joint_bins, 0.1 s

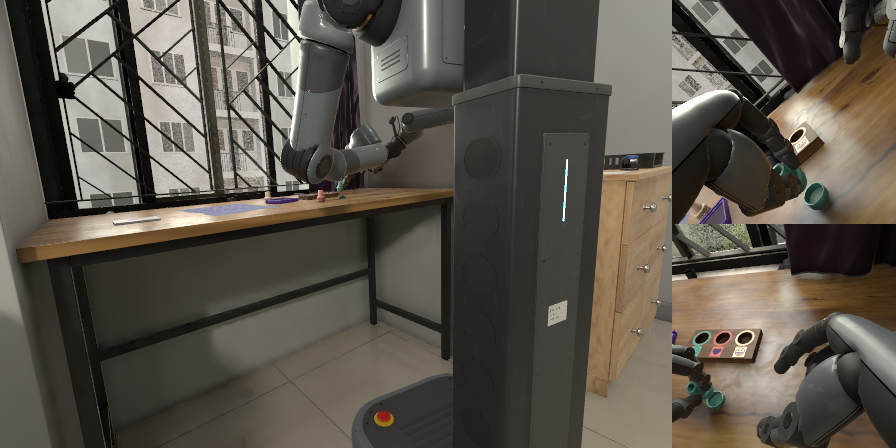R joints 38 65 -49 104 86 -38 48, 600 -144 854, -20 68 -71, 98 10 -19, 28, tips 17 16 124, 26 77 125, 6 43 75, -13 40 67. L joints 22 12 -53 95 -32 -72 69, 586 -17 817, 41 6 -91, -91 -4 -41, 7, tips 16 -33 123, 24 -53 124, 6 -59 124, -14 -43 56. Torso joints 603. Base. Camera -447 493 854, 90 -41 -16, -43 -90 -5

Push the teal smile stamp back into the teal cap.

128 128 128 128 128 128 128 75 128 128 128 128 128 128 128 128 128 128 128 128 125 131 123 124 112 135 142 0 128 128 128 128 128 128 128 128 128 128 128 128 128 128 128 128
